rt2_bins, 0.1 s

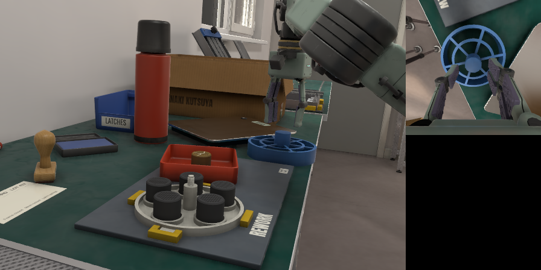R 598 -39 95, 0 0 -100, 100 -6 0, 55. Camera 285 819 247, 51 -83 -23, -84 -54 6

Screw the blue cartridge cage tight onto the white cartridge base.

0 128 128 125 128 128 128 138
